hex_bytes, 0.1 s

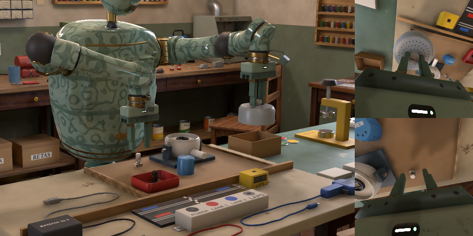R -108 447 1728, 0 100 -1, -79 0 -62, 45. L 249 319 1783, 0 100 0, -77 0 -64, 25. Base. Camera 533, 0 21 98, 100 -1 0

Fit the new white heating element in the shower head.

7BF7E37FF7F98097D1971800800800800800800FF4800800800
